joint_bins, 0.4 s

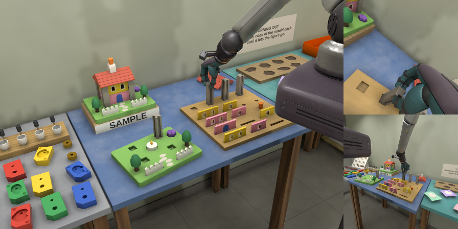R joints 47 74 41 96 44 -30 -79, 598 -133 90, 0 0 -100, 97 -25 0, 18, tips 15 30 124, 23 64 125, 6 62 125, -10 40 62, -21 40 56. Torso joints 861. Base. Camera -181 748 671, 64 -56 -52, -67 -74 -4

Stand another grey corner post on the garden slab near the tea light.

105 115 130 127 157 122 123 8 128 128 128 128 128 128 128 128 128 128 128 125 128 129 126 128 128 128 128
